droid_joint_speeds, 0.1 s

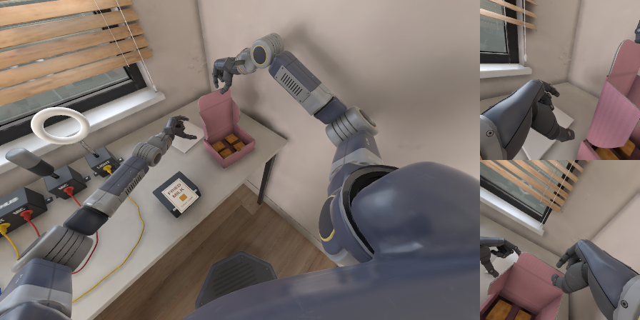R joints 43 79 -62 77 71 -58 9, 665 -187 278, 25 22 -94, 89 32 32, 7, tips 16 30 124, 16 61 124, 7 44 72, -10 40 64, -21 39 58. L joints 22 56 -76 63 38 -12 65, 687 -39 112, 27 -75 -60, -94 -7 -34, 55, tips 15 1 125, 15 -94 125, 6 -43 74, -10 -40 66, -21 -39 59. Torso joints 604. Base. Camera 102 -29 606, 55 -23 -80, -39 -92 0

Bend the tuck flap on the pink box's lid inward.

[-0.28, 0.28, -0.19, 0.43, -0.66, -0.26, 0.87, 0.89, -0.001, -0.023, 0.011, -0.011, 0.055, 0.011, 0.000, 0.000, 0.000, 0.000, 0.000, 0.000, 0.000, 0.000, 0.000, -0.55, 0.65, -1.33, -1.12, -0.21, 1.49, 1.56, 0.43, 0.000, 0.000, 0.000, 0.000, 0.000, 0.000, 0.000, 0.000, 0.000, 0.000, 0.000, 0.000, 0.000, 0.000, 0.000, -0.010, 0.000, 0.000, 0.00]
